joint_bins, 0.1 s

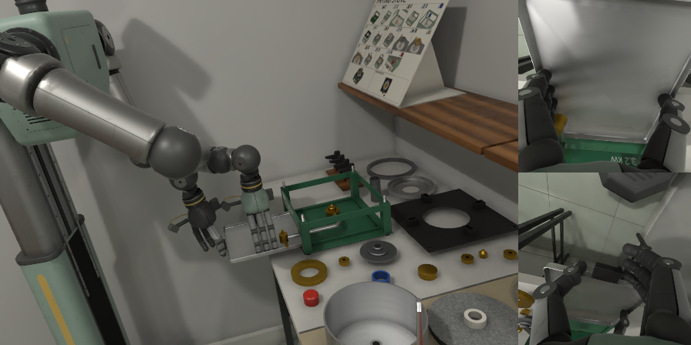R joints 57 16 -107 103 -68 -47 55, 336 -24 825, 17 1 -99, -48 87 -7, 52, tips 0 -36 145, 23 34 147, 0 34 147, -23 34 147. L joints 9 -6 -30 82 3 -92 -55, 468 -3 827, 1 -3 -100, -14 99 -3, 126, tips 0 87 137, 23 -80 143, 0 -80 143, -23 -80 143. Torso joints 893. Base. Camera 526 -1035 1448, -3 92 -38, 99 -4 -17

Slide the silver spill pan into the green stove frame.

128 128 128 128 128 128 128 104 128 128 128 128 128 128 128 128 128 128 128 128 128 128 128 128 128 128 128 255 128 128 128 128 128 128 128 128 128 128 128 128 128 128 128 128
